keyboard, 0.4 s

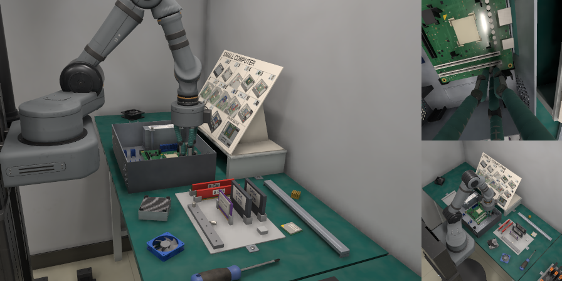R -49 462 1013, 3 100 1, 62 -3 78, 11. Base. Camera 491, 2 35 94, 100 -5 0

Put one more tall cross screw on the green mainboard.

> d4 w2 x3
